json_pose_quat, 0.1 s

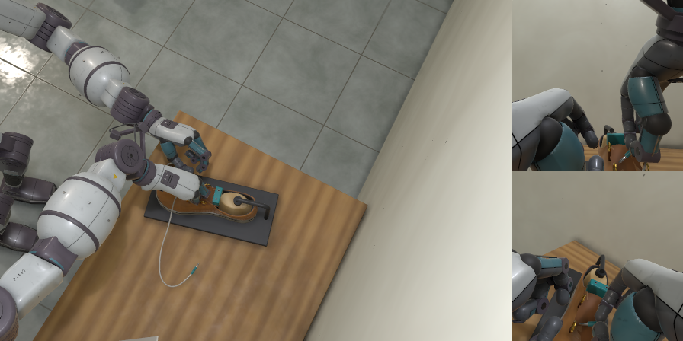R 751 -54 99, 16 6 -99, 97 -18 15, 0, tips 24 47 133, 28 67 135, 9 55 79. L 755 7 96, 59 -60 -55, -75 -15 -64, 3, tips 24 -41 134, 26 -75 135, 8 -54 93. Base. Camera 935 -516 1613, -2 35 -94, 98 19 5
{"right": {"position": [0.751, -0.054, 0.099], "rotation": [0.029, 0.763, 0.640, 0.079], "gripper": 0.000, "thumb": [0.024, 0.047, 0.133], "index": [0.028, 0.067, 0.135], "middle": [0.009, 0.055, 0.079]}, "left": {"position": [0.755, 0.007, 0.096], "rotation": [0.018, -0.592, 0.650, -0.476], "gripper": 0.003, "thumb": [0.024, -0.041, 0.134], "index": [0.026, -0.075, 0.135], "middle": [0.008, -0.054, 0.093]}, "base": [0.000, 0.000, 0.000]}

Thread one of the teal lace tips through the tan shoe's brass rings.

{"right": {"position": [0.749, -0.054, 0.094], "rotation": [0.018, 0.766, 0.635, 0.100], "thumb": [0.025, 0.056, 0.129], "index": [0.029, 0.059, 0.131]}}
